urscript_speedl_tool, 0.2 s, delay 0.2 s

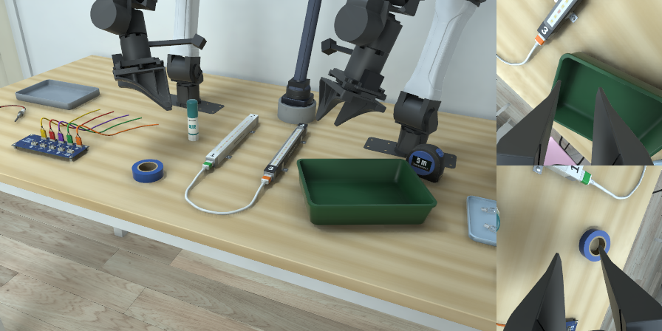R -158 337 823, 21 85 -48, 17 -51 -84, 40. L 161 320 733, -31 95 -11, 93 32 16, 38. Camera 454, 1 51 86, 100 -3 0

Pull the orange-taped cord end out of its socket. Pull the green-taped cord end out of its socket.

speedl(in_tool([0.092, 0.087, 0.069, 0.34, -0.05, -1.45]), a=5) # right
rq_move(129) # right
speedl(in_tool([0.001, -0.086, 0.109, -0.17, -0.02, 0.88]), a=5) # left
rq_move(126) # left
